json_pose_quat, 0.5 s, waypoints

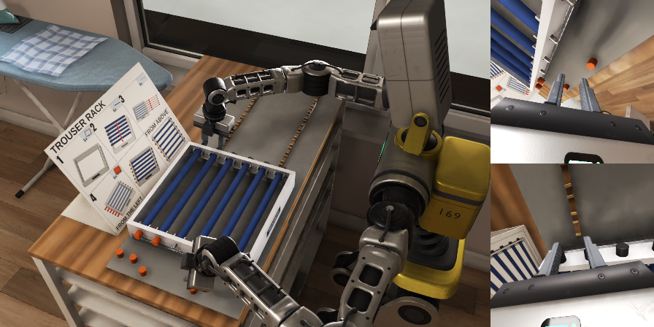R 607 -72 56, 11 0 -99, -99 1 -11, 42. L 453 369 81, 52 -19 -83, -27 89 -37, 28. Base. Camera 67 906 1063, 29 -65 -70, -92 -39 -2
{"right": {"position": [0.607, -0.072, 0.056], "rotation": [0.037, -0.703, 0.709, -0.038], "gripper": 0.042}, "left": {"position": [0.453, 0.369, 0.081], "rotation": [0.249, -0.181, 0.940, -0.147], "gripper": 0.028}, "base": [0.000, 0.000, 0.000]}

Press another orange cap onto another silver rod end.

{"right": {"position": [0.607, -0.069, 0.056], "rotation": [0.040, -0.704, 0.709, -0.036]}, "left": {"position": [0.427, 0.379, 0.065], "rotation": [0.323, -0.047, 0.945, 0.007]}}
